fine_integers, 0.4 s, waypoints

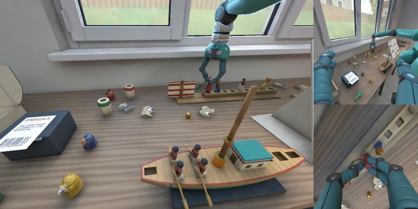R 588 -426 92, 0 -1 -100, -86 -52 0, 6, tips 0 -12 145, 12 11 147, -12 12 147. L 278 354 432, 50 -86 -11, -86 -51 -1, 126, tips 0 75 145, 12 -74 147, -12 -74 147. Base. Head -20 33. Camera 192 -31 290, 79 -29 -55, -34 -94 0
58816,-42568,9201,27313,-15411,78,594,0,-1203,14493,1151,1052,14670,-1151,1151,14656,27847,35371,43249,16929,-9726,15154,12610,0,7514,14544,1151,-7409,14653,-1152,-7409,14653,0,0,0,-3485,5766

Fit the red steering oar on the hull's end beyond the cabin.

57060,-40434,18790,28578,-13525,353,0,0,-808,14360,1152,677,14548,-1151,818,14534,27823,35357,43240,16952,-9749,15133,12610,0,7516,14544,1151,-7410,14652,-1151,-7410,14652,3,-1,0,-3475,5764
